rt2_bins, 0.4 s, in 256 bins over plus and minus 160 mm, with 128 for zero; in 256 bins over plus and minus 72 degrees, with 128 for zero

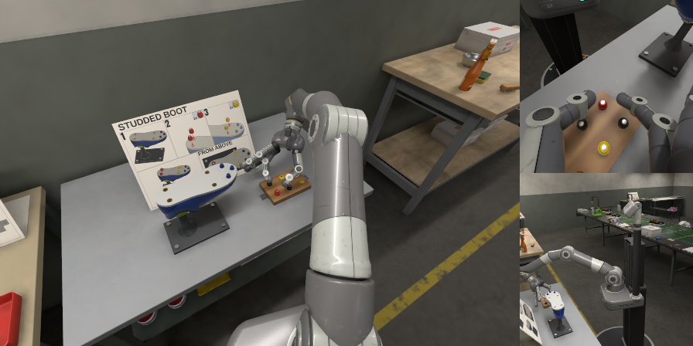R 557 -60 79, -68 46 -56, 56 83 0, 30, tips 0 -28 176, 30 122 160, 0 26 178, -30 123 159. Base. Head -14 46. Camera 18 137 694, 68 -17 -72, -24 -97 0

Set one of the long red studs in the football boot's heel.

0 127 128 129 127 126 121 210 128 128 128 128 128 128 128 126 128 128 129 127 128 128 128 128 128
